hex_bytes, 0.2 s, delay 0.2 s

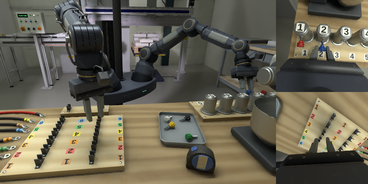R -129 269 427, 0 100 0, -76 0 -65, 27. L 517 306 694, 5 83 -56, -99 -1 -11, 25. Camera 1231, 0 41 91, 100 -1 0

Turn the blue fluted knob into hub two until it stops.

7FB806801800800800C068287D583F7FE6DB802C51
